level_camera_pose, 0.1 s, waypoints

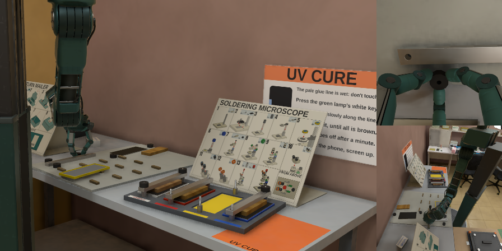R -424 444 1786, 1 100 0, -95 1 -32, 23, tips 0 -20 152, 17 10 151, -17 10 151. Base. Camera 467, 0 18 98, 100 -2 0
R394611697501600500405501468023t500500500i500500500m500500500 B500500500

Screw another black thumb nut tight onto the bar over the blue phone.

R394611696500600501405500468008t500508497i491495496m509495496 B500500501
